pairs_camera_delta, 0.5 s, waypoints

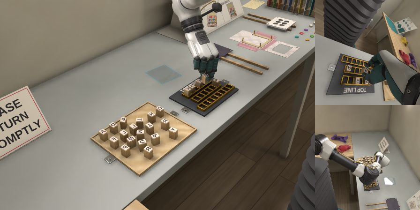R 150 -94 987, 3 80 60, 45 53 -72, 7, tips 15 31 124, 16 61 126, 7 45 63, -10 42 56, -22 42 51. Base. Camera 604, -3 -80 -60

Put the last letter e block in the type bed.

position x=+27 y=+0 z=+22 rotation rx=-0.5 ry=-15.2 rz=-11.5 grip=-7 thumb thumb_x=+2 thumb_y=+12 thumb_z=-3 index index_x=+1 index_y=-11 index_z=-4 middle middle_x=+0 middle_y=+0 middle_z=+0 ring ring_x=+0 ring_y=+0 ring_z=+0 little little_x=+0 little_y=+0 little_z=+0 | base forward=+0 left=+0 turn_left=+0.0
